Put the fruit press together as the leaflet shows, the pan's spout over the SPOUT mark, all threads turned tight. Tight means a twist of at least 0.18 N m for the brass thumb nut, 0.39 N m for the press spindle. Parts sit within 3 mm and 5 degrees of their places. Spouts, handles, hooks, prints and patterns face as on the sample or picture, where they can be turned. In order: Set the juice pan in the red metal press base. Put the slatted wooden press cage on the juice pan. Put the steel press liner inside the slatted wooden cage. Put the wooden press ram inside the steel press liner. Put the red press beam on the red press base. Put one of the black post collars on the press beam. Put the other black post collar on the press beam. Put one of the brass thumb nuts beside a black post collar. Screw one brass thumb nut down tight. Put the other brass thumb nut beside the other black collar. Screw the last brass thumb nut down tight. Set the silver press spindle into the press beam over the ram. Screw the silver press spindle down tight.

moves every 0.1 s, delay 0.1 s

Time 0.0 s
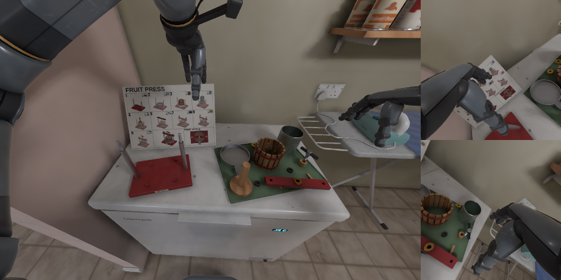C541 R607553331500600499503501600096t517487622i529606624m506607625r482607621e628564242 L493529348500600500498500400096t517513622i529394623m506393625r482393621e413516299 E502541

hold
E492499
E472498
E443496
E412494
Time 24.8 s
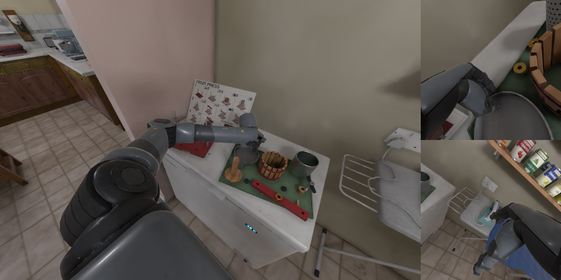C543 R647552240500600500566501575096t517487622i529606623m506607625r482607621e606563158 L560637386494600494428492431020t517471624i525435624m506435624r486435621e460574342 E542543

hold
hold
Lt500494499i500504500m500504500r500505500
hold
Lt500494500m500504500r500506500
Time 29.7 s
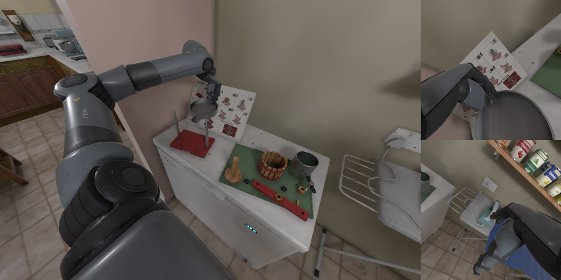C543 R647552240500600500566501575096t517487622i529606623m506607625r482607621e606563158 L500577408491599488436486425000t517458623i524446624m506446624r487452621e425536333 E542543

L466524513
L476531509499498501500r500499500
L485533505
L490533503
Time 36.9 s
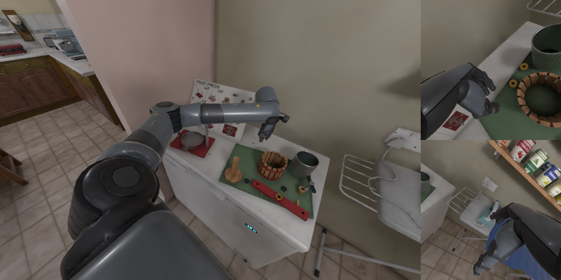C543 R647552240500600500566501575096t517487622i529606623m506607625r482607621e606563158 L567608375485597483433477429026t516474624i525432624m506432625r485431621e468560346 E542543

L531498473
L524504478
L514510487
L505513496
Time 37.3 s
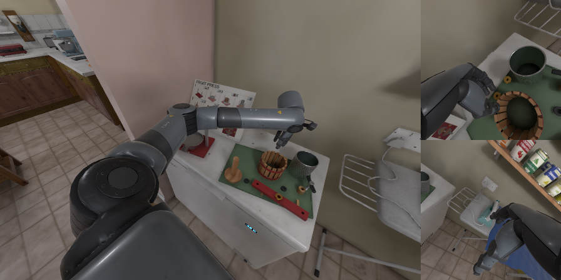C543 R647552240500600500566501575096t517487622i529606623m506607625r482607621e606563158 L580607363484597483433477430026t516474624i525432624m506432625r485431621e480561345 E542543

L500510500
hold
hold
hold
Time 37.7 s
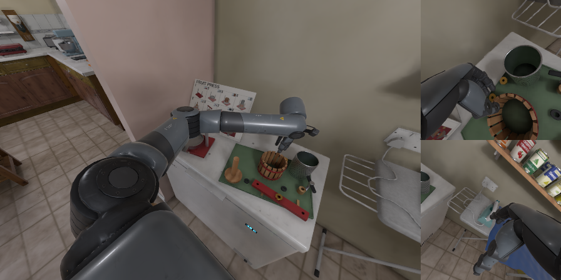C543 R647552240500600500566501575096t517487622i529606623m506607625r482607621e606563158 L582611361484597483433477429026t516474624i525432624m506432625r485431621e482563344 E542543

L500510499
L500520500
L500523500
L500520501
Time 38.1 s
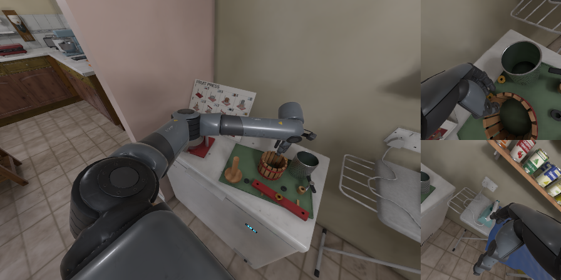C543 R647552240500600500566501575096t517487622i529606623m506607625r482607621e606563158 L582617361484597483433477430026t516474624i525432624m506432625r485431621e482565343 E542543

L500516500
L500512499
L500507500
hold
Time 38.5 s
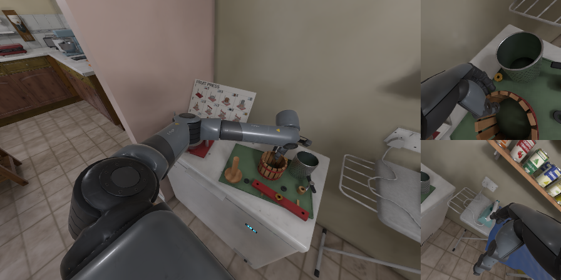C543 R647552240500600500566501575096t517487622i529606623m506607625r482607621e606563158 L582623361484597483433477430026t516474624i525432624m506432625r485431621e482568342 E542543

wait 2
Lt500495500i500504500m500505500r500505500
hold
Li500504500m500505500r500505500
Lt500496500i500504500m500505500r500506500
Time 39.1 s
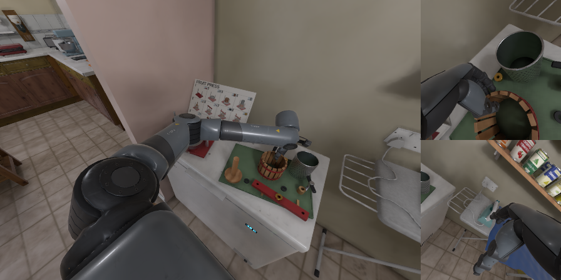C543 R647552240500600500566501575096t517487622i529606623m506607625r482607621e606563158 L582623361484597483433477430020t516471624i525434624m506435625r486435621e482568342 E542543

Lt500496500i500504500m500505500r500505500
Lt500496500i500504500m500505500r500506500
Lt500496500i500505500m500505500r501506500
Lt500496500i500504500m500506500r501506500
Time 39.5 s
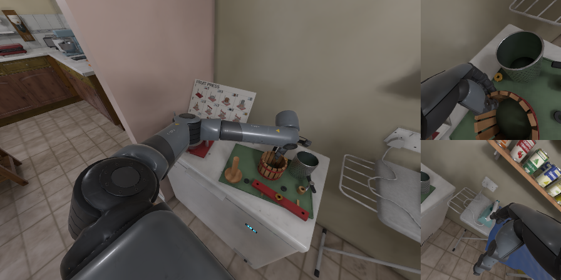C543 R647552240500600500566501575096t517487622i529606623m506607625r482607621e606563158 L582623361484597483433477430011t517467624i525439625m506440625r486441621e482568342 E542543

Lt500496500i500505500m500501500r501506500
Lt500501500i500505500m500500499
Lt500498499i500502500m500502499
Lt502484494i499507497m500507497r500502500
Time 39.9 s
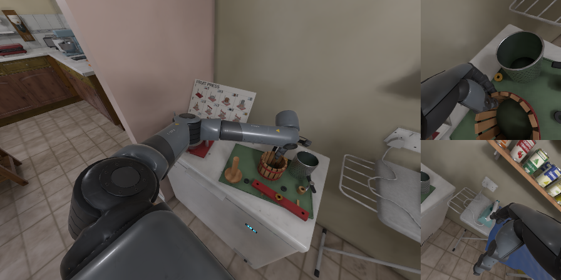C543 R647552240500600500566501575096t517487622i529606623m506607625r482607621e606563158 L582623362484597483433477430007t516465624i524443625m506442625r487448621e482568342 E542543

Lt504469487i499514493m500511496
Lt506460479i498520490m500513494
Lt506462480r500503498
hold
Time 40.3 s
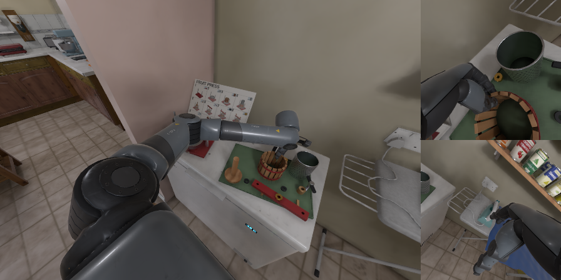C543 R647552240500600500566501575096t517487622i529606623m506607625r482607621e606563158 L582623361484597483433477430003t516463623i524444624m506444625r487449622e482569342 E542543

Lm500514493r500505497
Lt506464481i498520490r501507497
hold
L499493500
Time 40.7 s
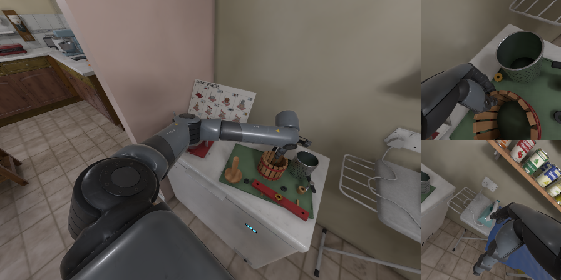C543 R647552240500600500566501575096t517487622i529606623m506607625r482607621e606563158 L582623361484597483433477430002t516462623i524444624m506444625r487449621e482569342 E542543

L499483500r500504498
L494475502
L486472506e487484507
L477471512
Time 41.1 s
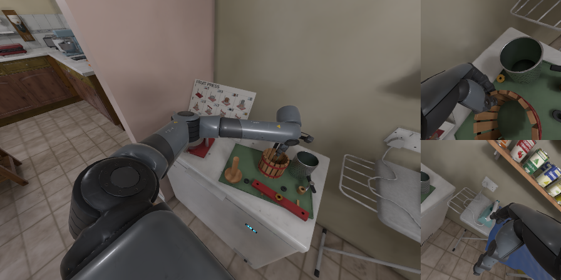C543 R647552240500600500566501575096t517487622i529606623m506607625r482607621e606563158 L581617362484597483433477430002t516462623i524444624m506444625r487450621e480566343 E542543

L468472516500501500500
L462472519
L460471519500501500500
L460471519
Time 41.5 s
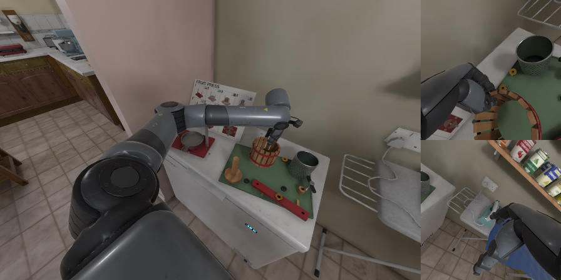C543 R647552240500600500566501575096t517487622i529606623m506607625r482607621e606563158 L568605368485597484432478430002t516462623i524444624m506444625r487450621e468559346 E542543

L461470520499501501500
L461471520499501501500
L461471520500502500500
L460470520
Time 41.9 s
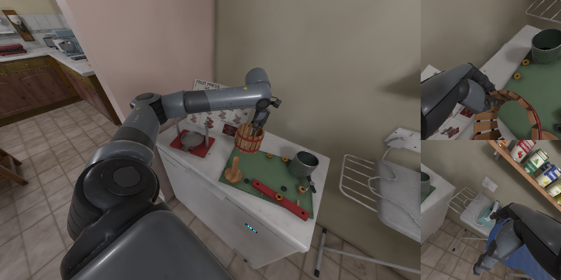C543 R647552240500600500566501575096t517487622i529606623m506607625r482607621e606563158 L550592377484597484431477431002t516462623i524444624m506444625r487450621e453552346 E542543

L460470519500501501500e473478492
L460471519
L460472520499501501500
L459475521
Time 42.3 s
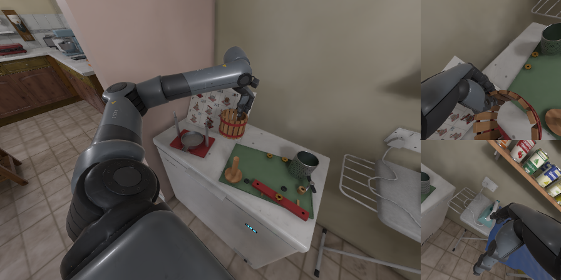C543 R647552240500600500566501575096t517487622i529606623m506607625r482607621e606563158 L532579386484598485430478432002t516462623i524444624m506444625r487450621e440543342 E542543

L458477522500501500500
L456481522
L455485523500501500500
L454492523
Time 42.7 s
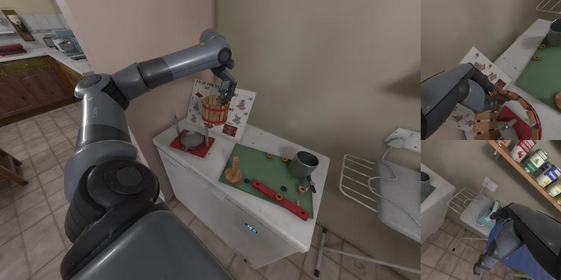C543 R647552240500600500566501575096t517487622i529606623m506607625r482607621e606563158 L513569395484597484429478433002t516462623i524444624m506444625r487450621e431537337 E542543

L454499523500501501500
L458510521500502501500t506465481m500515492
L466521518
L475529513
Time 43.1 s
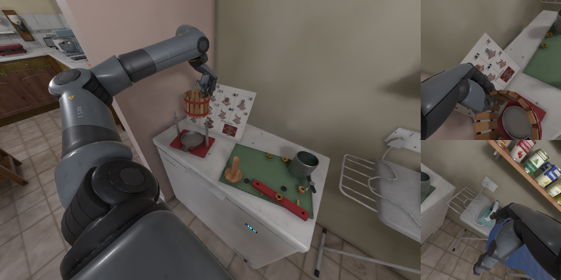C543 R647552240500600500566501575096t517487622i529606623m506607625r482607621e606563158 L493568405483597485428477435002t516462623i524444624m506444625r487450621e424533332 E542543

L483532508
L489533505
L494534503
L497534501
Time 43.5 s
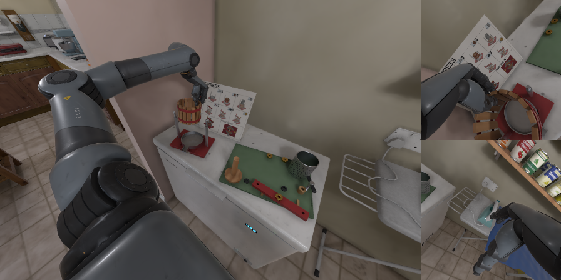C543 R647552240500600500566501575096t517487622i529606623m506607625r482607621e606563158 L485582409483597485427477435002t517462623i524444624m506444625r487450621e422533330 E542543

L499535500
L500535500e501505502
L500535499
L500530499
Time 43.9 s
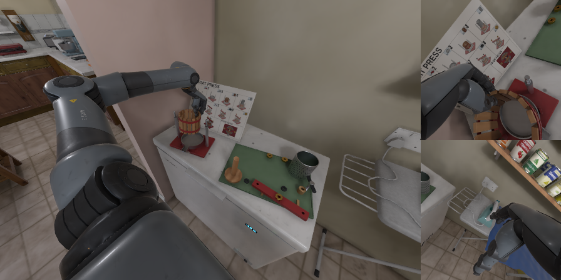C543 R647552240500600500566501575096t517487622i529606623m506607625r482607621e606563158 L484598410483597485427477435002t517462623i524444624m506444625r487450621e422536330 E542543

L500524499
L500514500
L500506500
hold
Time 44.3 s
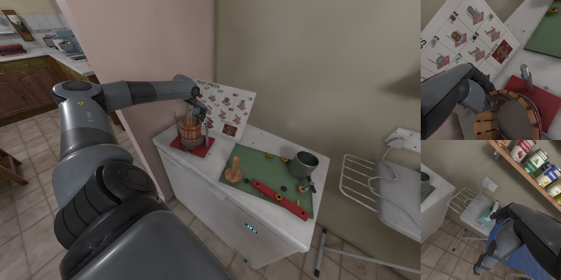C543 R647552240500600500566501575096t517487622i529606623m506607625r482607621e606563158 L484609410483597485427477435002t517462623i524444624m506444625r487450621e422539331 E542543

hold
L500501500502500497500
L499502501504500495500
L499504501504500495500
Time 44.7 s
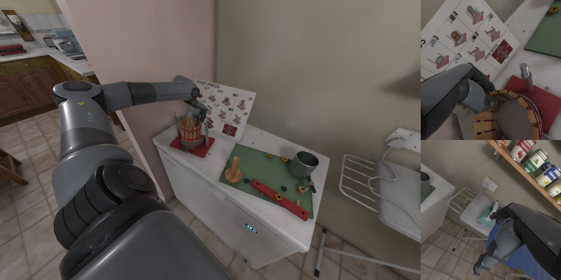C543 R647552240500600500566501575096t517487622i529606623m506607625r482607621e606563158 L484610410484598486427479435002t517462623i524444624m506444625r487450621e421539331 E542543

L499506500504500495500
L500511499
L499515500
L500514500
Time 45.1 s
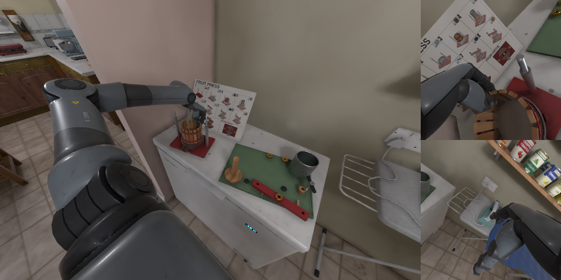C543 R647552240500600500566501575096t517487622i529606623m506607625r482607621e606563158 L484613410491599492426488434002t517462623i524444624m506444625r487450621e420537329 E542543

L500512500
L500509500t505466482m500516491
L500507500
hold
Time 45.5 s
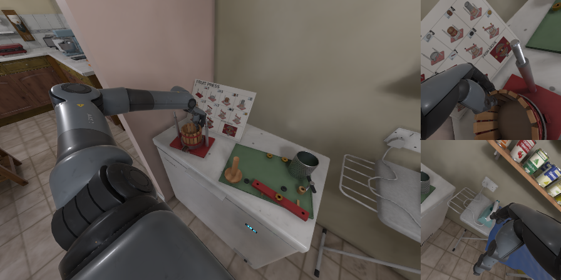C543 R647552240500600500566501575096t517487622i529606623m506607625r482607621e606563158 L484618410491599492426487434002t517462623i524444624m506444625r487450621e420540330 E542543

L500501499
hold
hold
L500500500501500499500
